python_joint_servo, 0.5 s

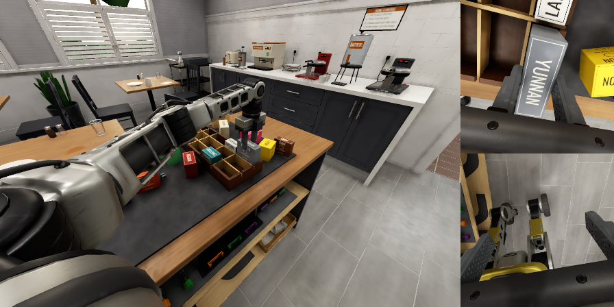R joints 119 55 -88 130 -61 98 -102, 291 -179 266, 0 0 -100, 0 -100 0, 110. L joints 82 30 -67 45 72 -98 88, 599 308 125, 0 0 -100, 97 -26 0, 35. Torso joints 440. Base. Head 35 35. Camera 111 51 470, 66 47 -58, 58 -82 0
right.servo_j([2.074, 0.953, -1.542, 2.274, -1.061, 1.708, -1.780])
right.gripper.move(0.110)
left.servo_j([1.423, 0.517, -1.174, 0.787, 1.252, -1.703, 1.532])
left.gripper.move(0.035)
torso.move(0.440)
base.move(0.000, 0.000, 0.000)
head.move(0.618, 0.619)

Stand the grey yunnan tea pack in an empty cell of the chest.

right.servo_j([2.074, 0.954, -1.542, 2.275, -1.060, 1.708, -1.780])
left.servo_j([1.351, 0.514, -1.170, 0.780, 1.234, -1.634, 1.524])
left.gripper.move(0.033)
